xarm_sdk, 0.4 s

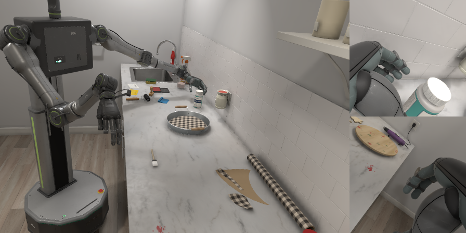R 753 -241 1120, 20 -16 -97, 75 -61 26, 70, tips 18 12 148, 29 100 149, 8 100 149, -12 48 78, -25 47 70. L 572 811 1023, 55 -67 -50, -77 -64 1, 90, tips 18 -1 148, 25 -109 149, 5 -110 149, -15 -110 145, -33 -111 128. Camera 1440 -909 1667, -48 78 -42, 83 55 8
right.set_servo_cartesian([753.2, -241.5, 1119.5, 165.1, 0.1, 51.2])
right.set_gripper_position(524)
right.move_thumb(17.8, 11.7, 147.6)
right.move_index(28.7, 99.8, 148.8)
right.move_middle(7.5, 99.8, 148.9)
right.move_ring(-12.1, 47.6, 78.3)
right.move_little(-25.3, 46.9, 70.3)
left.set_servo_cartesian([572.3, 811.3, 1023.5, 179.3, -60.2, -49.5])
left.set_gripper_position(673)
left.move_thumb(18.2, -1.5, 147.7)
left.move_index(25.2, -109.3, 148.9)
left.move_middle(4.7, -110.2, 148.8)
left.move_ring(-14.8, -110.4, 144.9)
left.move_little(-32.6, -111.4, 128.0)

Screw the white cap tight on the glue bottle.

right.set_servo_cartesian([752.4, -241.9, 1120.0, 165.2, 0.0, 51.2])
right.set_gripper_position(523)
right.move_thumb(17.7, 12.0, 147.6)
right.move_middle(8.0, 100.2, 148.9)
right.move_little(-24.9, 47.0, 70.4)
left.set_servo_cartesian([547.7, 821.5, 1079.7, 179.3, -60.3, -49.6])
left.move_thumb(17.7, -1.0, 147.5)
left.move_index(25.1, -110.2, 148.9)
left.move_middle(4.8, -110.0, 148.8)
left.move_ring(-14.3, -110.7, 144.8)
left.move_little(-32.5, -112.2, 127.5)
